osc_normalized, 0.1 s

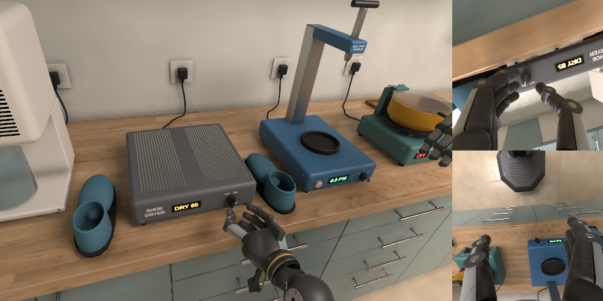R 333 43 235, 0 0 -100, 0 100 0, 126, tips 0 -75 145, 23 74 147, 0 74 147, -23 74 147. L 425 492 52, 97 9 -21, 0 92 39, 26, tips 0 23 145, 23 -21 147, 0 -21 146, -23 -21 146. Camera 48 692 525, 76 -31 -57, -32 -94 8

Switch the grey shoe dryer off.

[0.000, 0.000, 0.000, 0.000, 0.000, 0.000, -1.00, 0.000, 0.000, 0.000, 0.000, 0.000, 0.000, 0.000, 0.000, 0.000, 0.000, 0.000, 0.000, 0.046, 0.001, -0.008, 0.000, 0.000, 0.000, 0.58, 0.000, 0.000, 0.000, 0.000, 0.000, 0.000, 0.000, 0.000, 0.000, 0.000, 0.000, 0.000]
